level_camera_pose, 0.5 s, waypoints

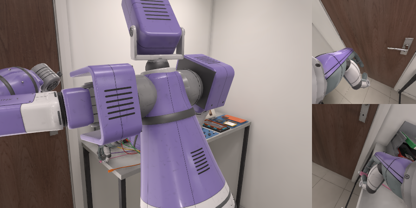R -257 582 1008, -18 97 -17, -64 2 76, 2, tips 18 34 106, 18 58 108, 7 45 64, -10 42 57. L -438 295 793, 3 94 34, 100 0 -9, 12, tips 18 -28 106, 18 -66 108, 6 -44 74, -10 -40 66. Base. Camera 1428, 0 27 96, 100 -1 0
R436645502482597483436502576002t500500500i500500500m500500500r500500500 L391574448503594534600500491012t500500500i500500500m500500500r500500500 B500500500

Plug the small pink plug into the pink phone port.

R436646502482597483435501576002t500499500i500501500m500499500 L390574448503594534600500491013t500500501i500500499
